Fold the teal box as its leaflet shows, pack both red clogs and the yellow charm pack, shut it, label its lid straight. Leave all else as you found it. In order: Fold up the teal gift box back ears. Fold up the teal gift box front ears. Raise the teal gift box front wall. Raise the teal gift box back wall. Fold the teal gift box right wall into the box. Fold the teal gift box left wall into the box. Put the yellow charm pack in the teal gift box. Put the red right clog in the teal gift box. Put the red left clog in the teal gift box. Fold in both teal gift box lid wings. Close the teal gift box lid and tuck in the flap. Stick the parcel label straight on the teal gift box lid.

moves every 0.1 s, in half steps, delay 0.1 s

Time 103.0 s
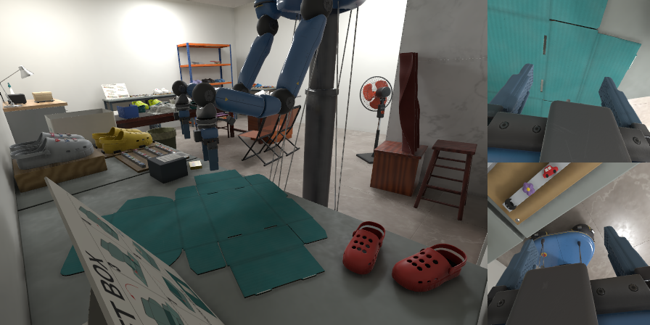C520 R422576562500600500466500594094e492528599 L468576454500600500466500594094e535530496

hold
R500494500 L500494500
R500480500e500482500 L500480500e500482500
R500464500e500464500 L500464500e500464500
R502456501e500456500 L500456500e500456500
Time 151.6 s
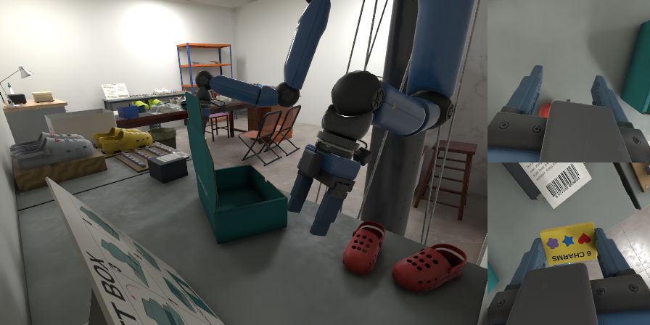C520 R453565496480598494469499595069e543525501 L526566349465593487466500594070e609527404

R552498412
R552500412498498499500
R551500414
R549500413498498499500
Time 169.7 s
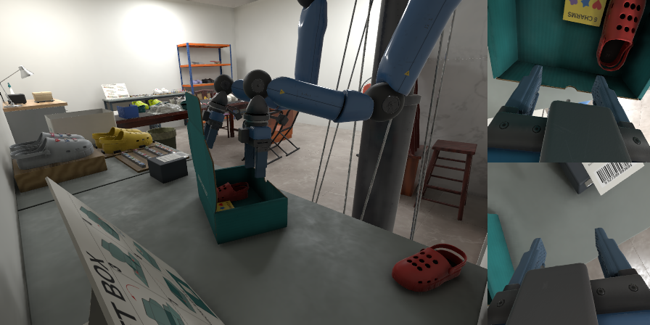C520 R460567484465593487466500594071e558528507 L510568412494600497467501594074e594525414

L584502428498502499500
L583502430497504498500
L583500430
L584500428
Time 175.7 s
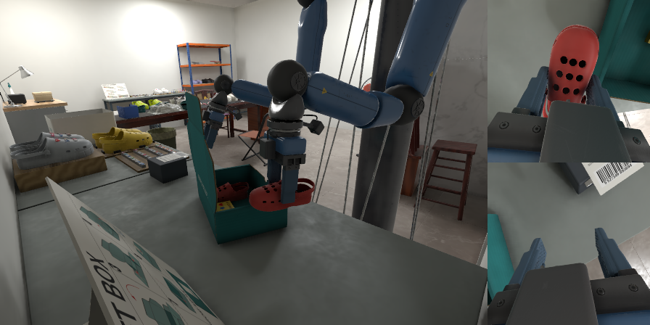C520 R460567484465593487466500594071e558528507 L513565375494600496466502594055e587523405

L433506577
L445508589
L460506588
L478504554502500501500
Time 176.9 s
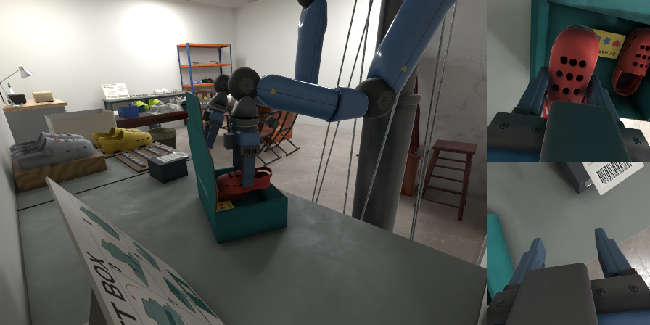C520 R460567484465593487466500594071e558528507 L497567397494600497465501594055e579520410

hold
hold
hold
L494544499
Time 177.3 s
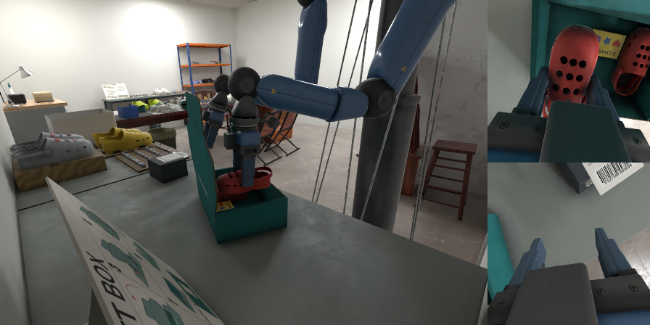C520 R460567484465593487466500594071e558528507 L497567397494600497465501594055e579520409

L489588496501500503500
L489596496501500503497
L490584497
L495566497
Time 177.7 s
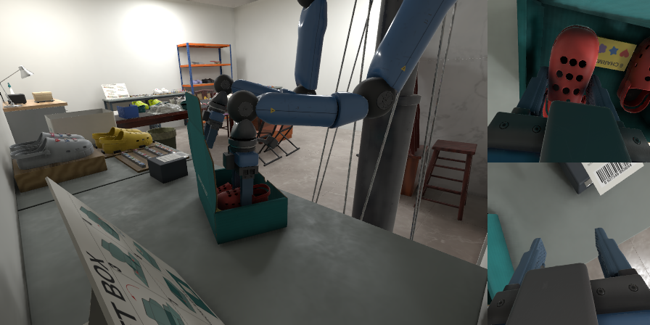C520 R460567484465593487466500594071e558528507 L495584396493600498465500594055e577519409

L498548499500500500511
L500526500
hold
hold
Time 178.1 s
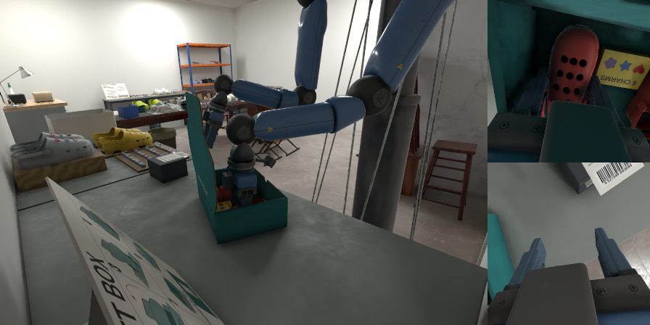C520 R460567484465593487466500594071e558528507 L494592396494600498466500594062e576519409

hold
hold
R501494489497474510497 L503464502
R504486481496448519494 L509426505
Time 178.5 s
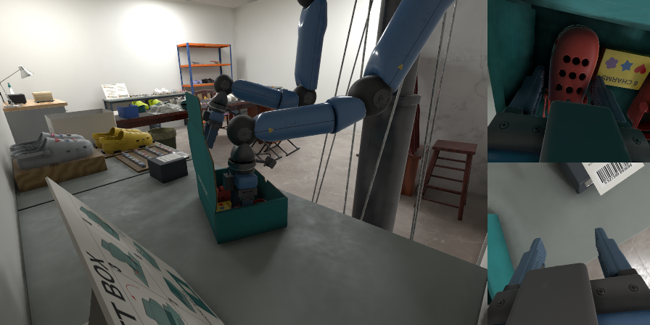C520 R460566483464592483458500591071e559528508 L495590396494600498465500594066e577519409

R506484478494440522500 L517408507
R507484476494440522497 L521408503501504503500
R508484477494440522500 L522424485499522511500
R507484476494440522497 L517442466497542521496
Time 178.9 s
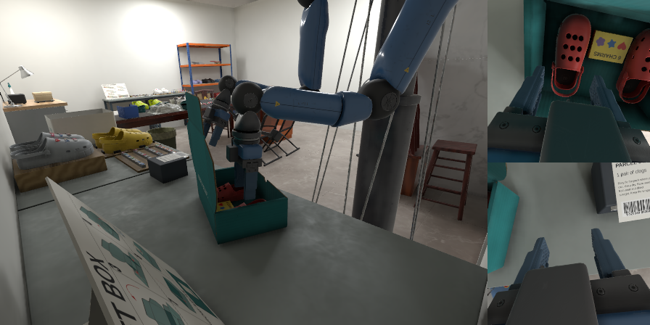C520 R462563478461584462422493563061e563528508 L499571395489599498472499596066e584522409

R507486476494440522500 L512464454497552526500
R507486476494440522497 L508480449496554528494
R508484477495440520500 L505486450495556529500
R507482476495438520497 L507486451495556529500
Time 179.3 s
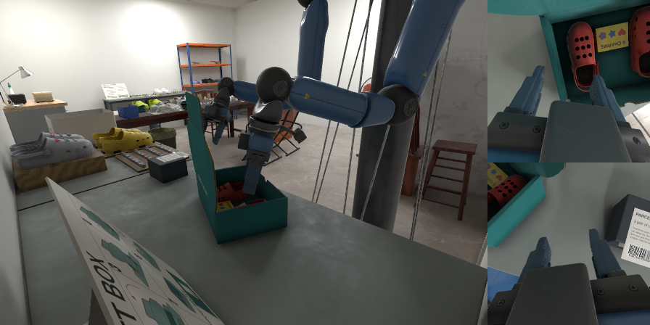C520 R463559472470576443405480522055e560528508 L501565385468595504514500599060e594525407

R502482476495438520500 L508486454495554529500
R499480474496440519500 L508484454495554529496
R484470468497444514500 L508484454495556529500
R463462460498450508500 L509486452495556529500
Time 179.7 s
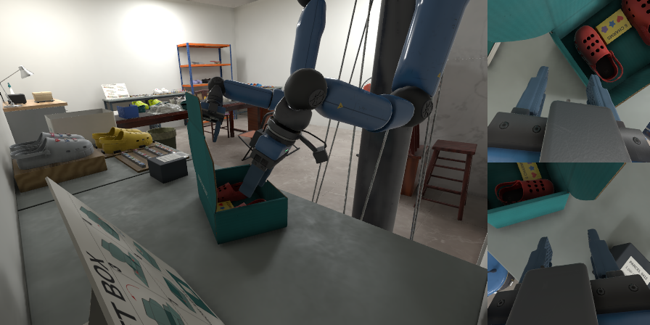C520 R462554466490571431408466479052e547527508 L503561375452586518552511585056e598526404

R441458458499470497500 L510486453496554528500
R430458461504490489497 L509484455496554528496
R454474476505500491500 L508482454496556528500
R485490494 L502478453497554526500
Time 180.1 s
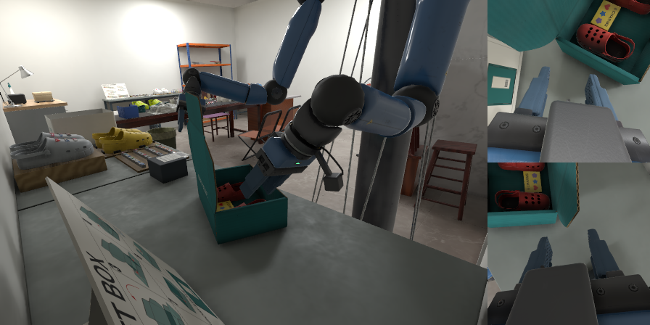C520 R450547459502572431410471466051e527521505 L504557363447574541580529552052e595523395

L478466453498548520500
R503498502 L454458456501538510500
L433456464504520498500
L424460476504506489500
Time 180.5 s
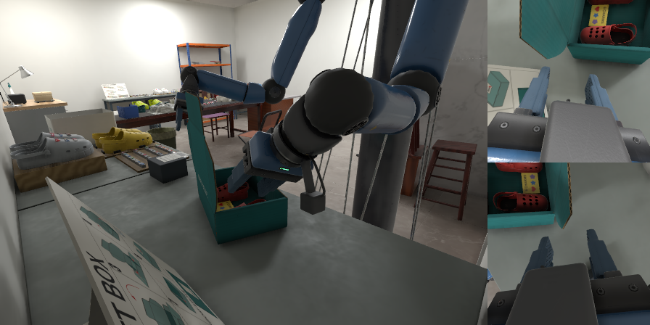C520 R450546459502572431410471467049e527521505 L496550354453571553588533533052e580513379

L449474489
hold
hold
hold
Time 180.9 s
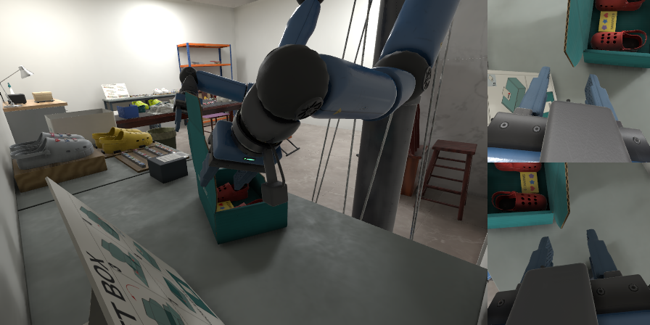C520 R450547459502572431410471467049e527521505 L489546353456572554590530533052e573508376

hold
hold
L498502499
R498502499 L498502499
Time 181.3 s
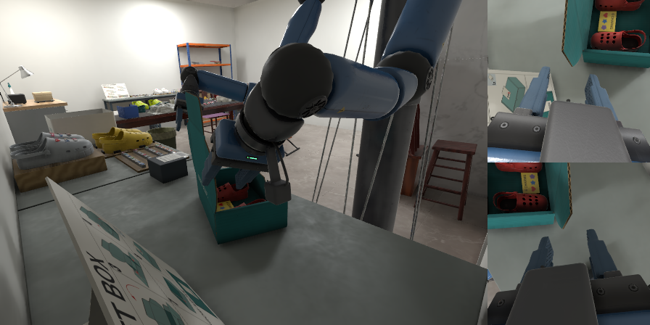C520 R450546459502572431410471467049e527521505 L489546353456572554589530533052e574508376

hold
hold
hold
R508504482 L492504518
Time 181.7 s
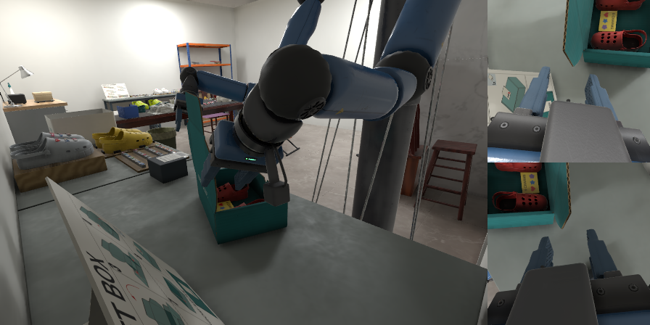C520 R450547459502572431410471467049e527521505 L489547353456572554589530533052e573508376

R513510464 L485510535
R516512459498500499500 L484514541501502498500
R517510461498502499488 L485512540501502498486
R518506480501502498500 L499506527499500497500
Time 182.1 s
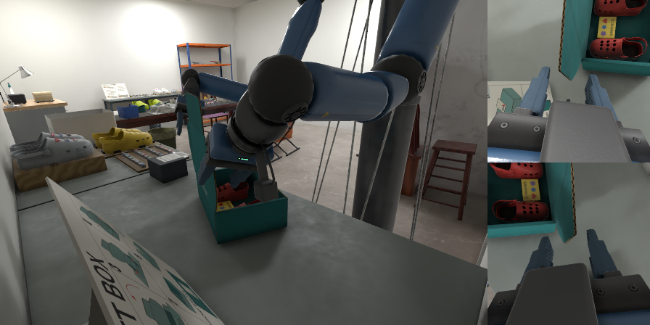C520 R453549450502572431410471468049e530522503 L485549361457572555590529533052e573509380

R519502499502500497475 L514502512500500496473
R521502507500500496500 L521502507502500497500
R521502507500500496463 L521502507502500497461
R521502507502500497500 L520502509502500497500
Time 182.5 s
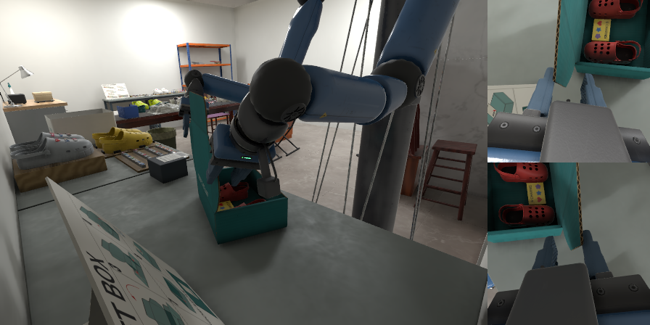C520 R458550451504573431409474468015e533523503 L490550364459573555591526533018e575511382

R518502508502500497477 L518502508502500497475
R511502504 L511502504
hold
hold
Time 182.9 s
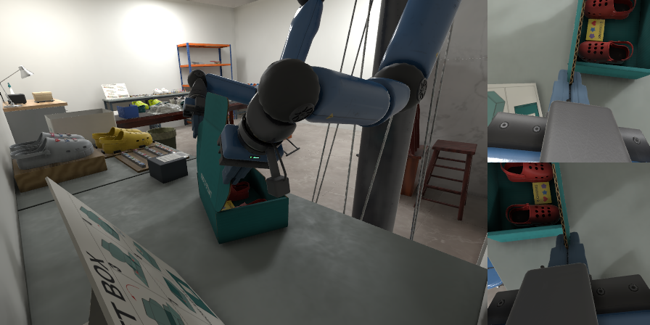C520 R460550451505573432409476467006e535524504 L492550365460573555591524533006e577513383

R502500501498502499500 L502500501501498498500
R512502502495520497500 L510502506504480500500
R522504506490540497500 L519506511510460503500
R530508503488550498500 L525508516510450506500
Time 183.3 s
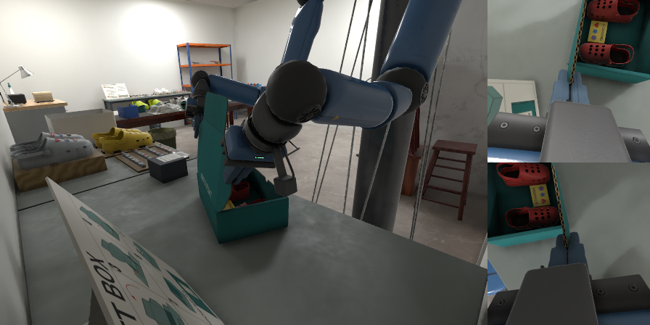C520 R462550452495571429404476483006e543526505 L493551365452571551585523548006e583517387

R530508501489550496500 L526508519511448504500
R530508496489550496500 L521508523513450505500
R527510492488550498500 L516508525512450507500
R528510491486550497500 L513510526512450507500
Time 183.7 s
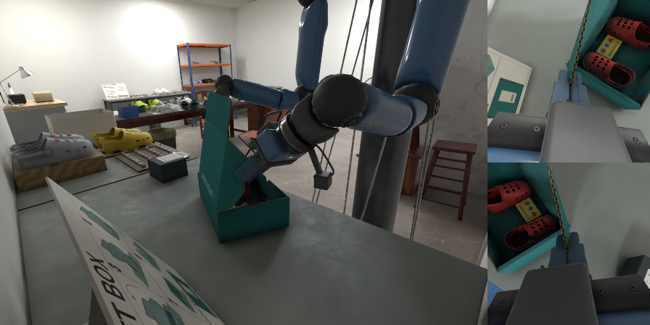C520 R469552452469564430405479522006e564528509 L499552369432565534559521578006e599525401

R529512489486550497500 L512510527510452506500
R527512485488550498500 L511512529510452506500
R525512484488548498500 L507512532512450507500
R521512482487546499500 L504510530512454507500
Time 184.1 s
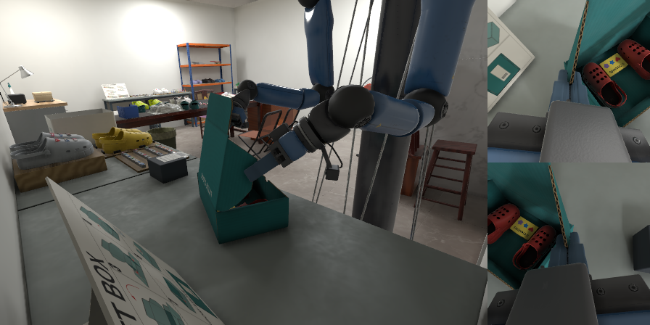C520 R475553450445558440420485558006e580526516 L502553375420559511524515596006e614528414

R518510480488542498500 L501508526509458508500
R516508479488540498500 L499506522509460508500
R514508480489538499500 L498506524510460506500
R514508480489536499500 L498506524510462506500
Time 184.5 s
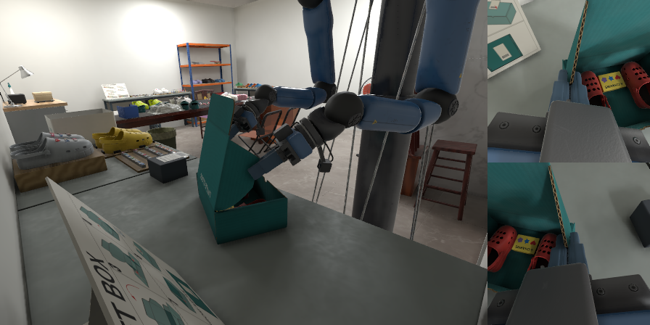C520 R479554446429554455442492581006e581524525 L502555380417554489492508599006e624527418

R512506479488538498500 L496506523510462506500
R511506476488540498500 L493504524510460506500
R511510481486536504500 L497508521507466511500
R516520488483526513500 L506518517502474522500
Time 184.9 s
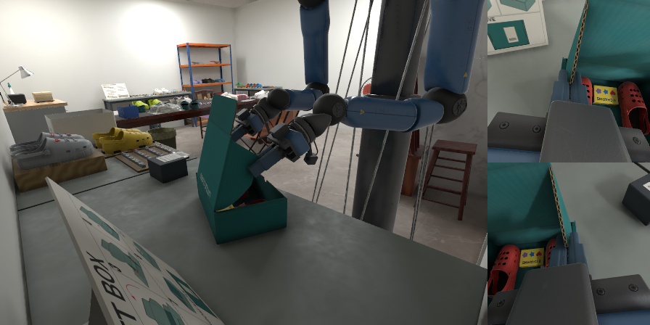C520 R482555443418550472468501595006e574525526 L502556385419551469464500593006e628527417

R519524495484518521500 L513522514499482527500
R516522500488508521500 L512520511496494523500
R511520501494500519500 L510518506494500519500
R510522503495498518500 L511518501492502518500
